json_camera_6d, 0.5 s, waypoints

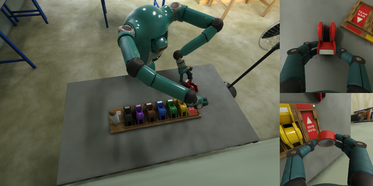R 376 74 820, 57 23 79, 81 -31 -49, 44, tips 0 -31 145, 12 30 146, -12 31 146. L 383 -90 1032, 43 81 39, -75 57 -34, 38, tips 0 28 145, 12 -27 146, -12 -27 146. Base. Camera 879, 3 -50 -87
{"right": {"position": [0.376, 0.074, 0.820], "rotation": [-0.130, -0.921, 0.367, 0.813, -0.311, -0.493], "gripper": 0.044, "thumb": [0.000, -0.031, 0.145], "index": [0.012, 0.030, 0.146], "middle": [-0.012, 0.031, 0.146]}, "left": {"position": [0.383, -0.090, 1.032], "rotation": [0.503, 0.146, -0.852, -0.748, 0.567, -0.345], "gripper": 0.038, "thumb": [0.000, 0.028, 0.145], "index": [0.012, -0.027, 0.146], "middle": [-0.012, -0.027, 0.146]}, "base": [0.000, 0.000, 0.000]}

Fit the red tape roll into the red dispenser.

{"right": {"position": [0.405, -0.039, 0.893], "rotation": [0.224, -0.927, -0.301, 0.751, 0.361, -0.552], "gripper": 0.029, "thumb": [0.000, -0.010, 0.139], "index": [0.012, 0.013, 0.142], "middle": [-0.012, 0.013, 0.141]}, "left": {"position": [0.383, -0.090, 1.033], "rotation": [0.505, 0.144, -0.851, -0.746, 0.569, -0.346], "gripper": 0.024, "thumb": [0.000, 0.005, 0.137], "index": [0.012, -0.008, 0.140], "middle": [-0.012, -0.006, 0.139]}, "base": [0.000, 0.000, 0.000]}
